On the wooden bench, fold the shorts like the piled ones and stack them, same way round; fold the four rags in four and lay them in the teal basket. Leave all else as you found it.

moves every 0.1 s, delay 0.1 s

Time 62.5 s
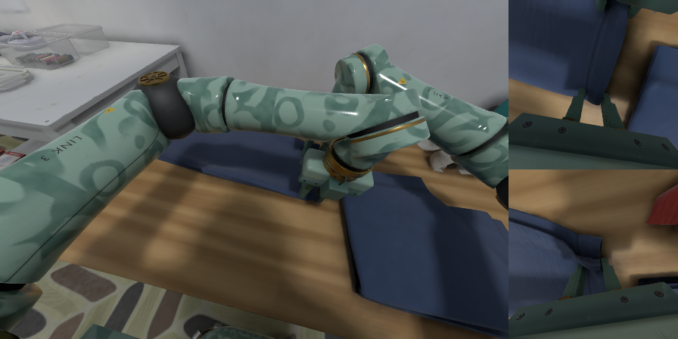C550 R537584333484599504597516482029e594545279 L530585301487598513597516479030e466534308 E512550

R497501500501500503495 L497501501501500503495
R498501501501500503500 L496501501501500504500
R498501501500500503495 L497501500500500503496
R498501500500500502500 L497502500500499503500
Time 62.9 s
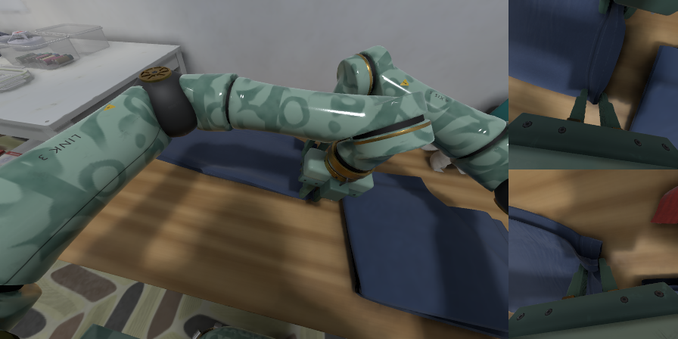C550 R536585334480598504596520482022e594546278 L529585301482597515596520479022e468532308 E512550

R497501500501500502496 L497502500500499502496
L497502500500500502500
R498502500500500501495 L498502500500500501496
L498502500500500501500
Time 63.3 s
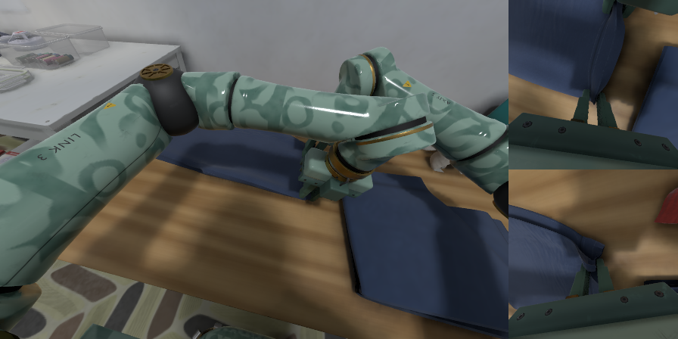C550 R536584334477597505596523482012e595547278 L528585302479597515595523480011e468531307 E512550

R498502501 L498502500500500501500
hold
hold
hold
